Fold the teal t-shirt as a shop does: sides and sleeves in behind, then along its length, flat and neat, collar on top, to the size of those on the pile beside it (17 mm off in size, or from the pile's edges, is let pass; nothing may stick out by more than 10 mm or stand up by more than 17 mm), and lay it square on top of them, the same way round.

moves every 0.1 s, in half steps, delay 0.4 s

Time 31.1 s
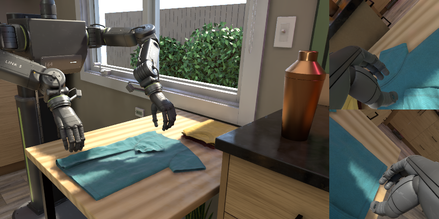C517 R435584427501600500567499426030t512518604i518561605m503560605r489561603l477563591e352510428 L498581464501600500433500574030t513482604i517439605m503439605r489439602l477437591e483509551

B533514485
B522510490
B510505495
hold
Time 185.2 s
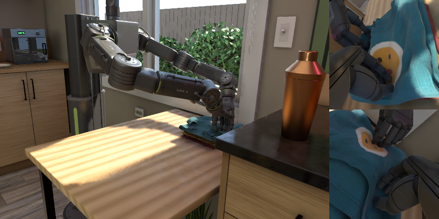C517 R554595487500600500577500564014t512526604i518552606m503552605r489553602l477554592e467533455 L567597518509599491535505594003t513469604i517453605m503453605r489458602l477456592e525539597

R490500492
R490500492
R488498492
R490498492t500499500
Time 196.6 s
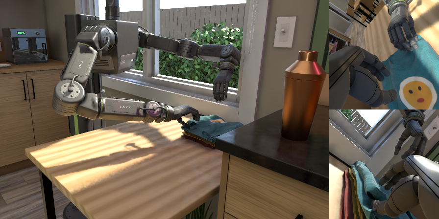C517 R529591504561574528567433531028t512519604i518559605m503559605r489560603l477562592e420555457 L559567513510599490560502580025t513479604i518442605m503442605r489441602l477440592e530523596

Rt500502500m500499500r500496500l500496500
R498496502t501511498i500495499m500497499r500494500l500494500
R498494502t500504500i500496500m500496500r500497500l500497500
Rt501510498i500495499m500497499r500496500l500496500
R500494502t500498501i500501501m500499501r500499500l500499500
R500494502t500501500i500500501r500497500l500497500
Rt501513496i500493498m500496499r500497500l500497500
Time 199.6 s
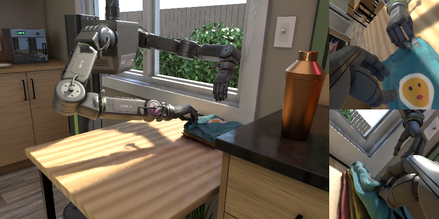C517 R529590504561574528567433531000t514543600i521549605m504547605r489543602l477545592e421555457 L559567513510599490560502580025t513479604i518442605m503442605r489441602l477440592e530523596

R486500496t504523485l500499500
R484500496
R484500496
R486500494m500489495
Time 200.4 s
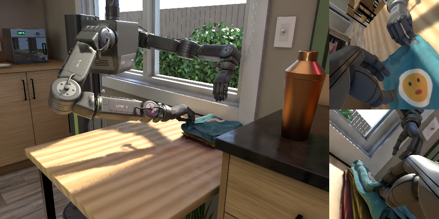C517 R526590503561574528567433531000t512544600i518550606m503547605r489542602l477544592e418553456 L559567513510599490560502580025t513479604i518442605m503442605r489441602l477440592e530523596

R492498498
R494500500
hold
hold
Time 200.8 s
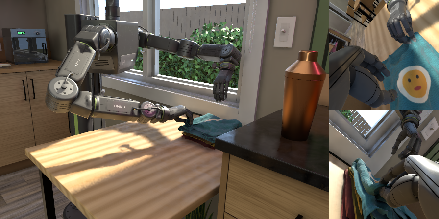C517 R524590501561574528567433531000t512544600i518550606m501547605r489542602l477544592e416553456 L559567513510599490560502580025t513479604i518442605m503442605r489441602l477440592e530523596

R498498502
hold
hold
hold
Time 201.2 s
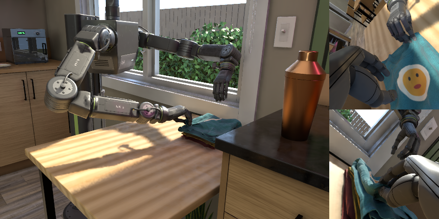C517 R523591501561574529567433531000t513543600i519550606m503547605r489541602l477543592e415552456 L559567513510599490560502580025t513479604i518442605m503442605r489441602l477440592e530523596

R500498500
R502500500498500500500
R504500498
R506500498
R506500498
R506498498
Rt505523485
R500498500498500500500t503515491i498482493m501492496r500502500l500502500
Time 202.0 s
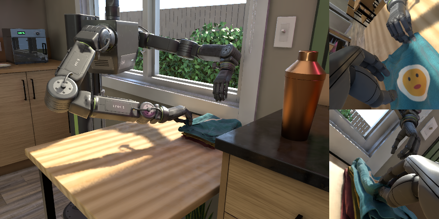C517 R524591501561574528567433531000t513543600i519550606m503547605r489541602l477543592e416552456 L559567513510599490560502580025t513479604i518442605m503442605r489441602l477440592e530523596

R498496502t501500500i498492497m500498498r500506500l500504500
Rt499483504i498504500m500507500r500515501l501510500
R498494502t499480505i495506500m500508500r500512500l500510500
R500494502t500478504i497506499m500508500l500507500
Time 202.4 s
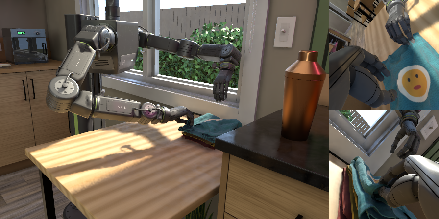C517 R525591500561574528567433531000t513543600i519550606m503547605r489541602l477543592e417552455 L559567513510599490560502580025t513479604i518442605m503442605r489441602l477440592e530523596

R500494502t500490502i499504500m500504500l500506500
Rt500498500i500501500m500501500l500503500
Rt500502500m500499500
hold
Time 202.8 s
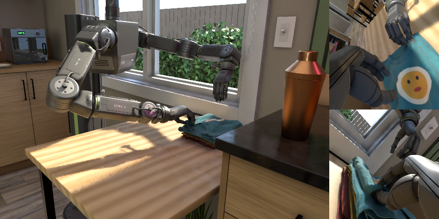C517 R525590500561575528567433532007t512532603i518551605m503552605r489553603l477551592e417552455 L559567513510599490560502580025t513479604i518442605m503442605r489441602l477440592e530523596

hold
R496498502m500499500
R496498500
R492498498
R490498496
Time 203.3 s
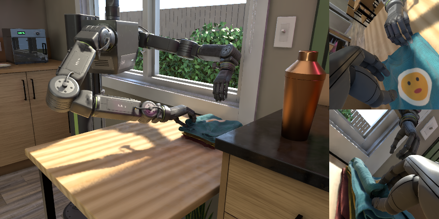C517 R525590500561575528567433532018t513524605i517554605m503555605r489555602l477556592e417551455 L559567513510599490560502580025t513479604i518442605m503442605r489441602l477440592e530523596

R486496494
R486496492
R484496492
R482496490500498500500
R482494486500496500500
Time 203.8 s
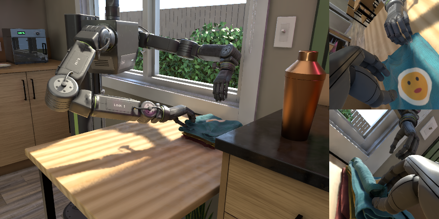C517 R524590499561575528567433532018t513524605i517554605m503554605r489555602l477556592e416551455 L559567513510599490560502580025t513479604i518442605m503442605r489441602l477440592e530523596

R482494484500492500500
R486494482500490500500
R488492482500488500500t500498500i500502500m500503500r500502500l500503500
R492492480500488500500t500495500i500505500m500506500r500505500l500506500
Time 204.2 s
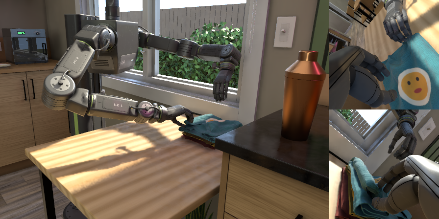C517 R522589497561574528567433532018t513524605i517554605m503554605r489555602l477556592e414549454 L559567513510599490560502580025t513479604i518442605m503442605r489441602l477440592e530523596

R498490478500488500500m500505500
R504490476500488500500
R508490474500488500500
R514490470500488500500
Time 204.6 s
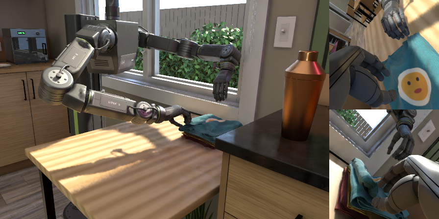C517 R520588494559574531566433535018t513524605i517555605m503554605r489555602l477556592e414543451 L559567513510599490560502580025t513479604i518442605m503442605r489441602l477440592e530523596

R520490468500490500500
R526490468500490500500
R530490470500488500500
R536490470500488500500
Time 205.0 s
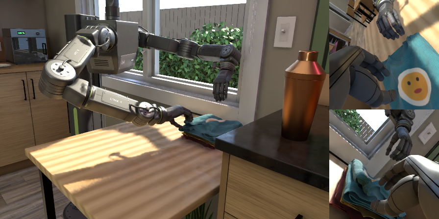C517 R520587490557574536563433540027t512519605i517559605m503559605r489560602l477562592e417538448 L559567513510599490560502580025t513479604i518442605m503442605r489441602l477440592e530523596

R538492470500488502500
R540492472498490502500
R540494474498490500500
R540494478500490500500
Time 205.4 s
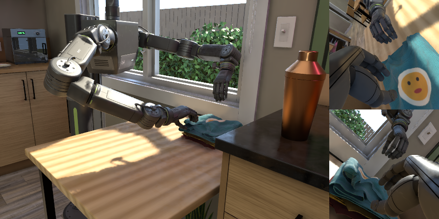C517 R524586484554574540560433544028t512519605i517559605m503559605r489560602l477562592e422536446 L559567513510599490560502580025t513479604i518442605m503442605r489441602l477440592e530523596

R538496478500488500500
R534498482500488500500
R530498486500488500500
R526498490500490500500
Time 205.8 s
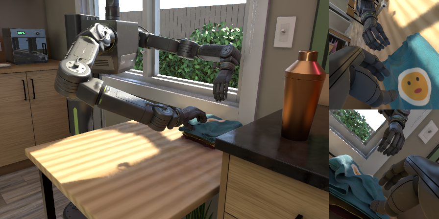C517 R531585479551575543557433548028t512519605i517559605m503559605r489560602l477562592e430537446 L559567513510599490560502580025t513479604i518442605m503442605r489441602l477440592e530523596

R520498492498490500500
R514498496
R508498498
R504498500
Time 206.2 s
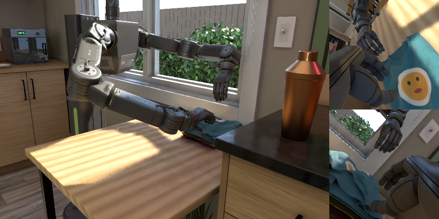C517 R538585476548574547553433552028t512519605i517559605m503559605r489560602l477562592e438540448 L559567513510599490560502580025t513479604i518442605m503442605r489441602l477440592e530523596

hold
hold
hold
Rt504501500i500504500m500501500
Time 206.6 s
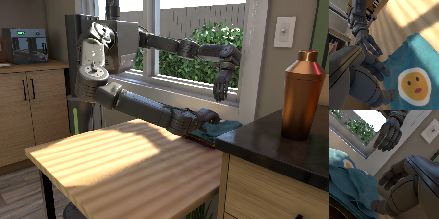C517 R541584474545575549551433555028t512519605i517559605m503559605r489560602l477562592e443541449 L559567513510599490560502580025t513479604i518442605m503442605r489441602l477440592e530523596

Rt524512498i501519500m500511503r500505501l500501500
Rt540529488i503538493m500535501r499517502l498507499
Rt540545474i504552479m500551493r497540495l495518496
Rt519553463i504539480m501553482r496551484l492531489
Rt498544466i502520487m501533483r497543479l493530485
Rt488528478i501508493l495522486
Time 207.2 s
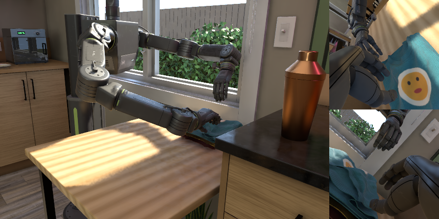C517 R541585474545575549551433555030t519521605i518565606m503562606r489560603l477562592e443541449 L559567513510599490560502580025t513479604i518442605m503442605r489441602l477440592e530523596

Rt491512491i501506495m500508492r500510491
Rt494504498i501505495r500504496l499505495
R500498502t497501501
R502500506i500500499m500502498l499502497
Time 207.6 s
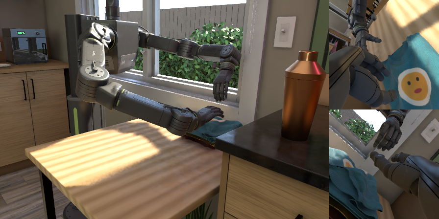C517 R541585474545575549551433555030t558575571i522615587m504620594r486612592l469591583e443541449 L559567513510599490560502580025t513479604i518442605m503442605r489441602l477440592e530523596

R508504512i500499500r500499500l499502497
R512510518500500502500
R518514524498500504500t501500500i500499500r500499500
R524518530496500506500i500503496r500503496
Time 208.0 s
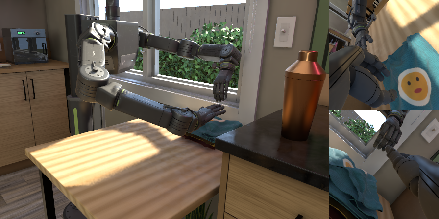C517 R541585474545575549551433555024t548587562i523620583m504628587r485621583l467601575e443541449 L559567513510599490560502580025t513479604i518442605m503442605r489441602l477440592e530523596

R528520536496500506500i500504495
R530522538496500508500t499500500
R532524540494500508500
R534520540494498510500
